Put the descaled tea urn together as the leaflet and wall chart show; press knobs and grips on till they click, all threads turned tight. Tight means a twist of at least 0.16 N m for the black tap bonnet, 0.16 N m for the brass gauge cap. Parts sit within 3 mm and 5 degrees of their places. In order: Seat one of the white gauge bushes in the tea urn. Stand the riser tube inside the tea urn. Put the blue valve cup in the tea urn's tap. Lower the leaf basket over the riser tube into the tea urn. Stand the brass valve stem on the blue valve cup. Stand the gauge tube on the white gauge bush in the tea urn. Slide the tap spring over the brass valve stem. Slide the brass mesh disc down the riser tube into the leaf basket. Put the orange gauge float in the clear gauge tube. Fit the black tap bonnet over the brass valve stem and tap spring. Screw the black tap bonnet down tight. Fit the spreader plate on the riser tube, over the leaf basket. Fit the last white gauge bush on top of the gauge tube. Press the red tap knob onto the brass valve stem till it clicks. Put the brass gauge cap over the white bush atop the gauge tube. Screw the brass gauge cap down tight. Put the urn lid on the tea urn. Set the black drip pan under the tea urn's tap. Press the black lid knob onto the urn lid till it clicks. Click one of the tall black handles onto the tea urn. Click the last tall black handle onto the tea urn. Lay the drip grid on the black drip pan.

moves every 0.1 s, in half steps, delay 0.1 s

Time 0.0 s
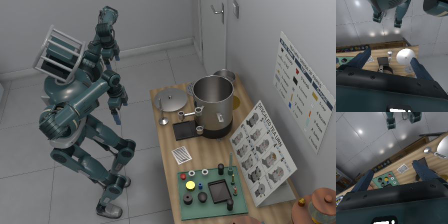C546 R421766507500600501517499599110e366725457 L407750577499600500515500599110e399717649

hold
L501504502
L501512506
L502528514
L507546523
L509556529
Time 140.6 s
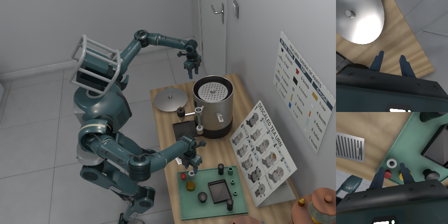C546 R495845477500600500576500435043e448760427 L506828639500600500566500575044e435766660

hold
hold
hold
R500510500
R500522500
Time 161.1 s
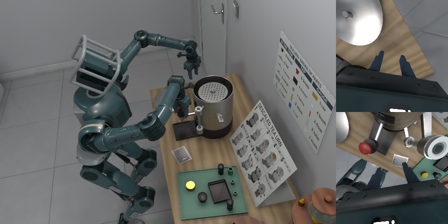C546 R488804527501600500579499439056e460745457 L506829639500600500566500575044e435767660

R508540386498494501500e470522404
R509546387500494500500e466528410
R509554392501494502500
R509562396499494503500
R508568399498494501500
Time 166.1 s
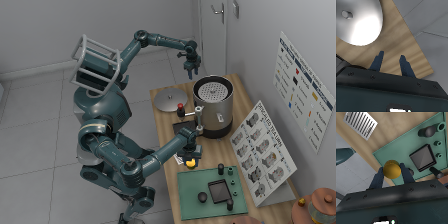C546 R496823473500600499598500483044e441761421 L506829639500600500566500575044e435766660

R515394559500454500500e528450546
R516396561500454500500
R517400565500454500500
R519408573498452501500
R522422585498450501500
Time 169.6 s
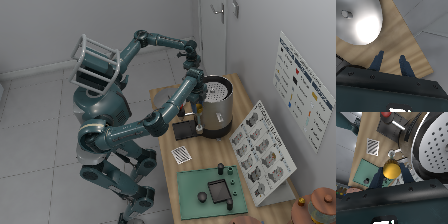C546 R509792530500600500565500576044e464747470 L506829639500600500566500575044e435767660

R500498500
hold
hold
hold
hold
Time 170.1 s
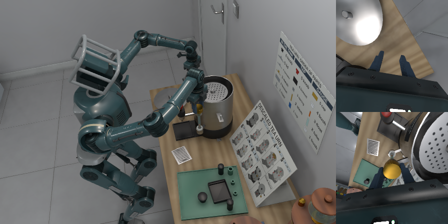C546 R509792530500600500565500576044e464747470 L506829639500600500566500575044e435767660

hold
R498500501500532500500
R499500503500568500500
R499500503502594499500
R499500503502604499500
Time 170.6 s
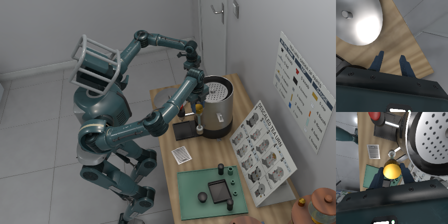C546 R510792530500600500590500544044e464746471 L506829639500600500566500575044e435767660

R498500501502608499500
R498502501501610497500
R498502501499610498500e491480504
R498502501499612498500
R498502501499610498500
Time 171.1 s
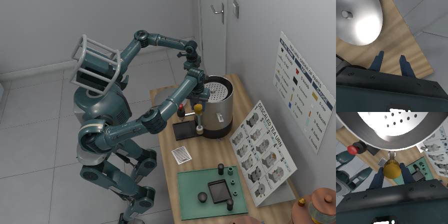C546 R510792530500600500591500458044e463743471 L506829639500600500566500575044e435767660

R498502501499610498500
R498502501499610498500
R498502501499606498500e488480508
R496502502499580498500
R496502502499554498500
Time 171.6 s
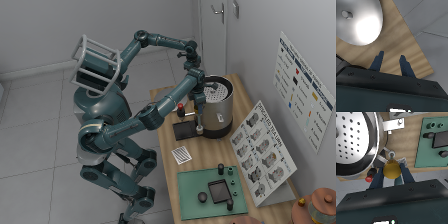C546 R510792529500600500512500401044e460738473 L506829639500600500566500575044e435767660

R496502502500540500500
R496502502500536500500
R497502504500534500500
R497502504500540500500
R497502504500566500500
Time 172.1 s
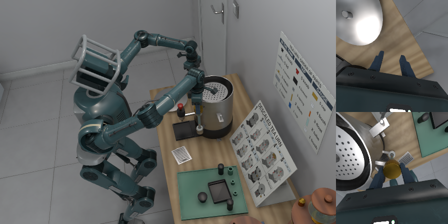C546 R510792529500600500477500403044e459737474 L506829639500600500566500575044e435767660

R496502502500592500500
R496502502500606500500e488478512
R497502504500610500500
R497502504500610500500
R497502504500610500500
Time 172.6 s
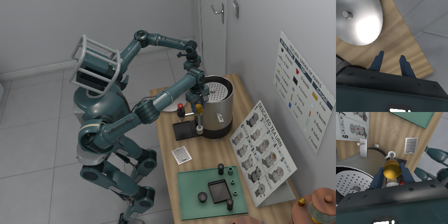C546 R510792529500600500413500451044e457733476 L506829639500600500566500575044e435767660

R497502504500600500500
R497504504500578500511
R497504504500518500500
R500502500500456500500
R502500499500416500500
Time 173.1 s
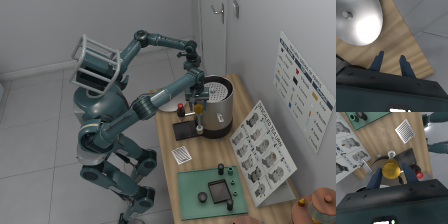C546 R509792530499600500400499495055e456731478 L506829639500600500566500575044e435767661

R502500499500400500500
R500500500500394500500e508512489
R500500500500394500500
R500500500500394500500
R500500500500394500500
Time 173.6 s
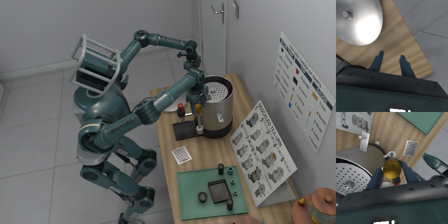C546 R510792530500600500444500417055e459735475 L506829639500600500566500575044e435766660

R500500500500394500500
R501500502500394500500
R500500500500394500500
R500500500500394500500
R500500500500392500500e505510497
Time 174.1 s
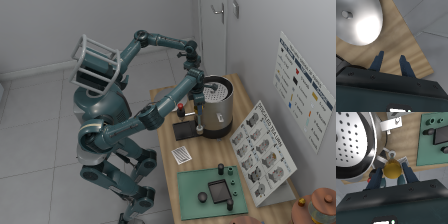C546 R510792530500600500527500404055e461739473 L506829639500600500566500575044e435766660

R500500500500394500500
R500500500500394500500
R500500500498394501500
R500500500498394501500
R500500500500392500500
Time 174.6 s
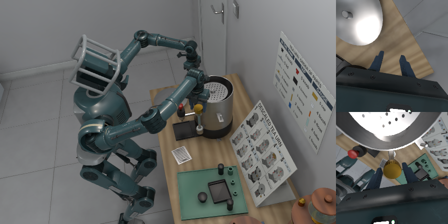C546 R510792530500600500597500476055e463744471 L506829639500600500566500575044e435767660

R500500500500394500500
R500500500500396500500
R500500500498404501500
R500500500498420501500
R500500500500452500500
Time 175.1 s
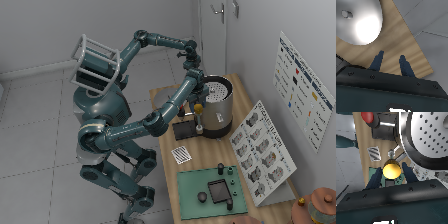C546 R510792530500600500581500559055e465748470 L506829639500600500566500575044e435767660

R500500500500482500500
hold
hold
R500500500500532500482e496488502
R500500500500566500500
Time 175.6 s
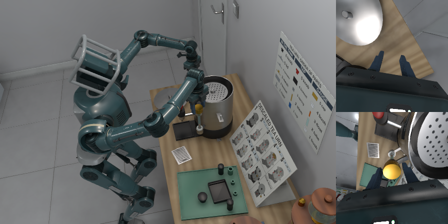C546 R510792530500600500577500564055e465748470 L506829639500600500566500575044e435767660

R500500500500590500500
R500502500500600500500
R498502501502604499500
R498502501502606499500
R498502501500606500490e491482504
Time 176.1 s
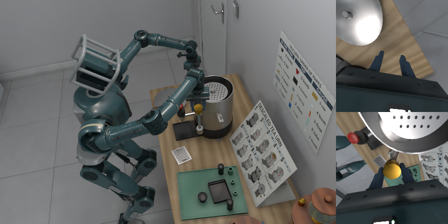C546 R510792530500600500599500485044e463745471 L506829639500600500566500575044e435766660

R498502501500606500500
R498502501500606500500
R498502501500608500500
R496502502500606500500
R496502502500606500500
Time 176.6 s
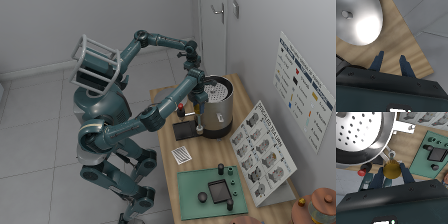C546 R510792529500600500544500410044e462741472 L506829639500600500566500575044e435766660

R496502502500606500500e488478508
R496502502500606500500
R496502502500606500500
R496502502500606500500
R496502502500606500500
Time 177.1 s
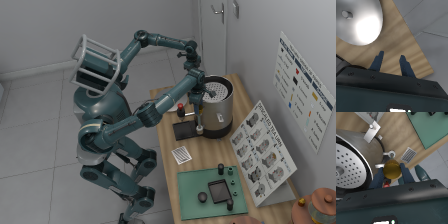C546 R510792529500600500452500412044e459736474 L506829639500600500566500575044e435766660

R497502504500606500500
R497502504500606500500
R497502504500604500500
R497502504500596500500e485480516
R497502504500576500511
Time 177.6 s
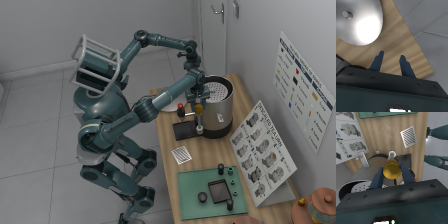C546 R510792529500600500400500497044e456731477 L506829639500600500566500575044e435766660

R497502504500516500500
R499500503499456498500
R502500499500416500500
R502500499500400500500
R500500500500394500500
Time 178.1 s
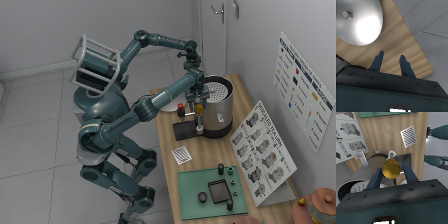C546 R510793530500600500408500461055e457732476 L506829639500600500566500575044e435766660

R500500500500394500500
R500500500500394500500
R502500499500394500500
R499500498500394500500e507514492
R500500500500394500500
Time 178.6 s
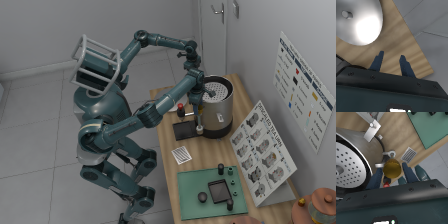C546 R510793530500600500470500405055e459737474 L506829639500600500566500575044e435766660

R500500500500394500500
R500500500500394500500
R500500500498394501500
R500500500498394501500
R500500500500394500500e507512497
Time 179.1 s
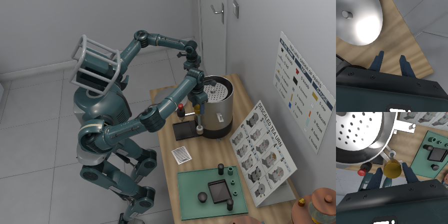C546 R509792530500600500561500420055e462741472 L506829639500600500566500575044e435767660

R500500500500394500500
R500500500500392500500
R500502500500394500500
R500500500500394500500
R500500500500396500500
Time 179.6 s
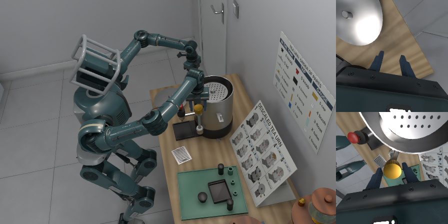C546 R509793530500600500600500504055e463745471 L506829639500600500566500575044e435767660

R500500500498404501500e503506501
R500500500498420501500
R501500502500452500500
R500500500500480500500
R500500500
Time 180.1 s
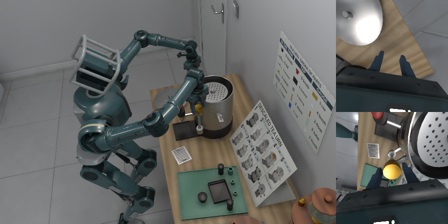C546 R510793530500600500575500566055e464747470 L506829639500600500566500575044e435767660

hold
R500500500500506500482
R500500500500534500500
R500500500500564500500
R500500500502586499500
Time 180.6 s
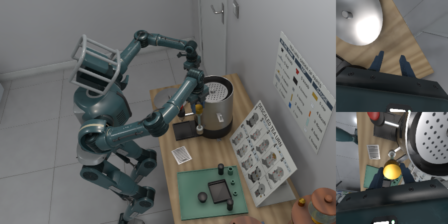C546 R510793530500600500585500553045e464747470 L506829639500600500566500575044e435767660

R500500500502600499500
R500500500500606500500
R500500500500606500490e491482504
R498500501500606500500
R498500501500606500500
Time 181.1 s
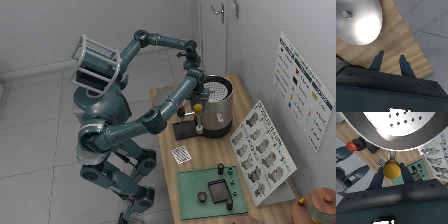C546 R510793530500600500594500466044e463744471 L506829639500600500566500575044e435767660

R498500501500606500500
R498500501502606499500
R498500501502606499500
R496500502500608500500e489478505
R496500502500608500500
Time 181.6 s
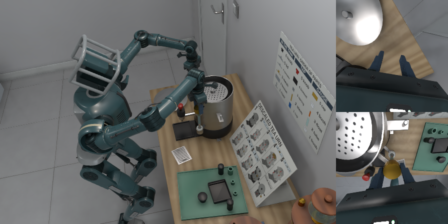C546 R510793529500600500517500401044e461739473 L506829639500600500566500575044e435767660

R496500502500606500500
R496500502500606500500
R496500502500606500500
R496502502500606500500
R497502504500606500500e484478514
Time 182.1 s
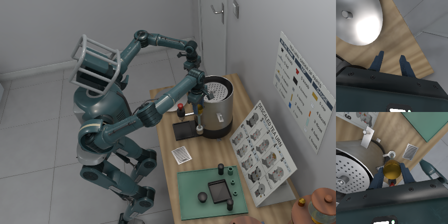C546 R510793529500600500428500430044e459735474 L506829639500600500566500575044e435766660

R497502504500606500500
R497502504500604500500
R497502504500594500500
R497502504499574498510
R497502504499516498500
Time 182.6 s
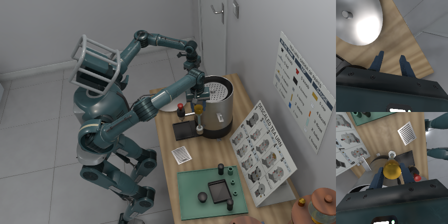C546 R510793529500600500400500509046e455730478 L506829639500600500566500575044e435767660

R499500503500456500500
R502500499500416500500
R502500499500400500500
R500500500500394500500
R500500500500394500500
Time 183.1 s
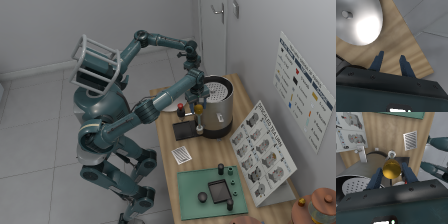C546 R510793530500600500412500453054e457733476 L506829639500600500566500575044e435767660

R500500500500394500500
R500500500500394500500e508514494
R500500500500394500500
R500500500500392500500
R500500500498392501500
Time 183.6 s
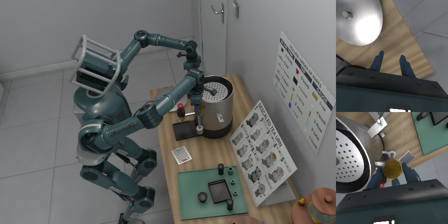C546 R510793529500600500498500400054e460738472 L506829639500600500566500575044e435767660

R500500500498394501500
R500500500500394500500
R500500500500394500500
R500500500500394500500e505510497
R501500502500394500500
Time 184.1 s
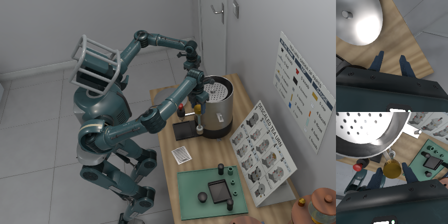C546 R509793529500600500581500441054e462743471 L506829639500600500566500575044e435767660

R500500500500394500500
R500500500498394501500
R500500500498394501500
R501500502500396500500
R500500500500404500500
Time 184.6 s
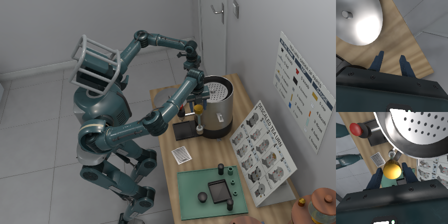C546 R510793530500600500595500532054e464747470 L506829639500600500566500575044e435767660

R499500498500420500500
R500500500500452500500
R500500500500482500500
hold
hold
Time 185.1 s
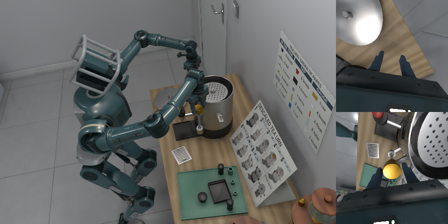C546 R510793530500600500576500565054e465748470 L506829639500600500566500575044e435767660

R500500500500532500482e497490504
R500500500500566500500
R500500500500590500500
R500500500500600500500
R500500500500606500500
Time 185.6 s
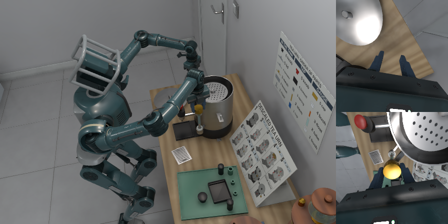C546 R510793530500600500597500523044e464746470 L506829639500600500566500575044e435767660

R500500500500606500500e493482503
R499500498500606500500
R497500499500606500500
R497500499500606500500
R497500499502608499500
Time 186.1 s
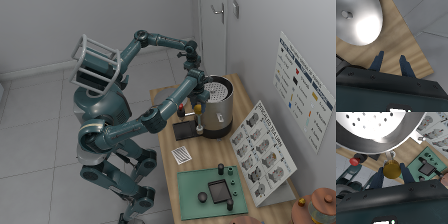C546 R510793529500600499568500426044e462742472 L506829639500600500566500575044e435766660

R498500501502606499500
R497502499500606500500e488480508
R496502502500606500500
R496502502500608500500
R496502502500606500500
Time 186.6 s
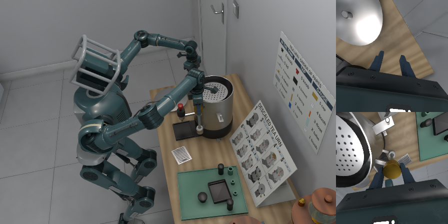C546 R510793529500600500478500403044e460738473 L506829639500600500566500575044e435767660

R496502502500604500500
R496502502500606500500
R496502502500606500500
R496502502500606500500e486476513
R497502504500604500500
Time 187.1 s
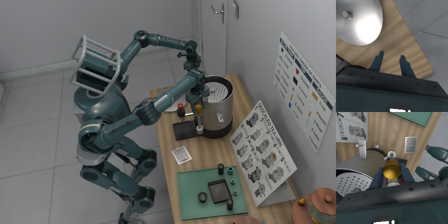C546 R510793529499600500408499462044e457733476 L506829639500600500566500575044e435767660

R497502504500596500500
R497502504499576498510
R499502503499516498500
R499502503500454500500
R500500500500416500500
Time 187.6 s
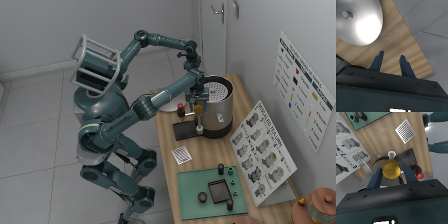C546 R510793530500600500400500495054e456731477 L506829639500600500566500575044e435767660

R500500500500400500500
R500498500500394500500
R500500500500394500500
R500500500500394500500
R500500500500394500500
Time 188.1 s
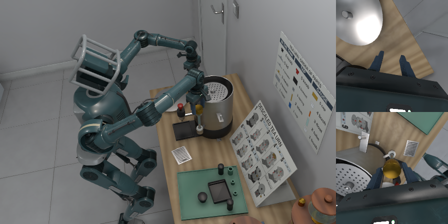C546 R509793530500600500437500423054e459735474 L506829639500600500566500575044e435766660

R502500499500394500500e508514494
R500500500500394500500
R500500500500394500500
R500500500498394501500
R500500500498394501500
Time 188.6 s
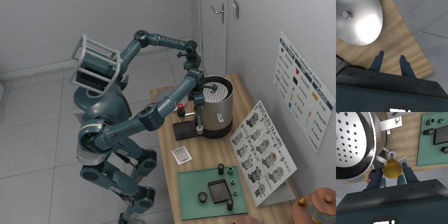C546 R510793529500600500536500407054e461740472 L506829639500600500566500575044e435767660

R500500500501394502500
R500500500501394502500
R500500500500394500500e505510497
R500500500500394500500
R500500500500394500500
